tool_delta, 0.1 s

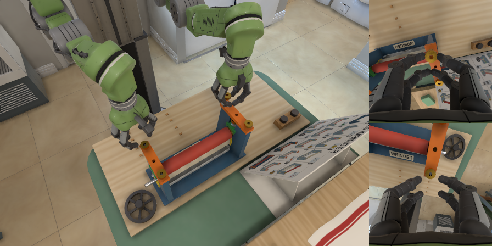R -145 539 318, 0 100 0, -71 0 -71, 33, tips 18 -25 147, 18 24 146, -18 24 147, -18 -24 146. L 126 541 443, 2 100 -1, 96 -2 28, 19, tips 18 18 146, 18 -17 146, -18 -6 143, -18 8 143. Base. Camera 800, -2 83 55, 100 3 0

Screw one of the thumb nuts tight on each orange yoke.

R501499502500500500499t500500500i500500500m500500500r500500500 L499501501500500500485t500493498i500511496m500501499r500499499 B500500500
